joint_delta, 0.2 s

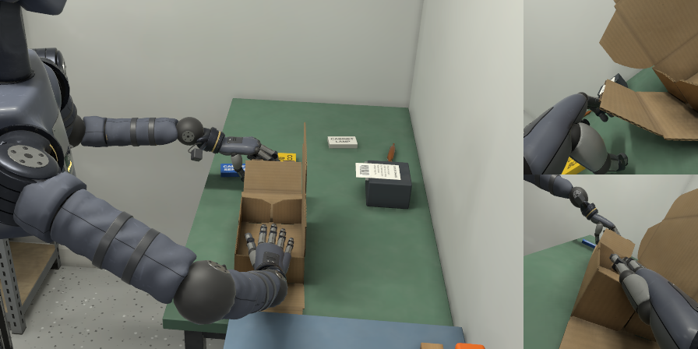R joints 66 32 -111 81 15 21 60, 499 12 811, -1 54 -84, 35 79 50, 29, tips 56 104 74, 27 143 96, 4 153 102, -18 145 97, -39 123 86. L joints -1 43 -7 100 46 -25 -4, 572 341 862, 49 -11 -86, -84 21 -50, 61, tips 15 -9 124, 24 -85 125, 6 -85 125, -10 -40 66, -22 -39 59. Torso joints 723. Base. Camera 240 -1197 1785, 18 84 -50, 98 -20 2

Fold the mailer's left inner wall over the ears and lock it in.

R478492504475502519496501t500499501i500501500m500500500r500500500l500500500 L565446477465462465494501t500500500i500500500m500499500r500500500l500500500 T499 B500500500
